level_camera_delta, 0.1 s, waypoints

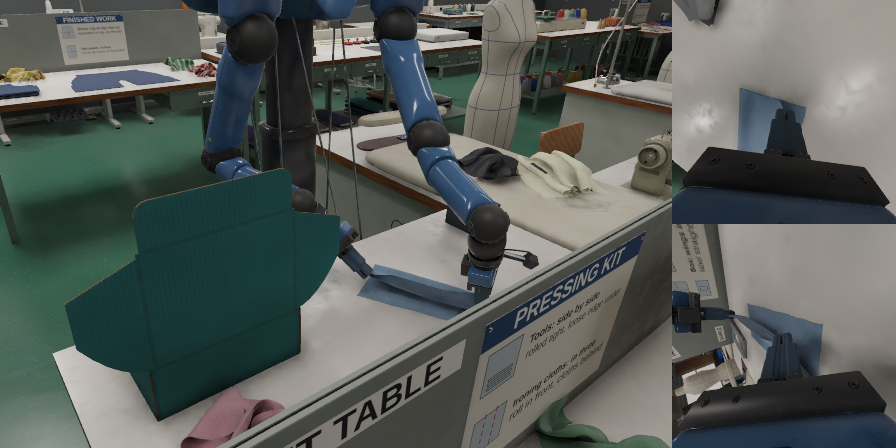R 88 659 1029, 72 62 -32, -61 78 13, 2. L 341 660 928, 15 96 23, -40 27 -87, 2. Base. Camera 724, 1 46 89, 100 -3 0

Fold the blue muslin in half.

R500500501500499500498 L500499500500500500498 B500500500
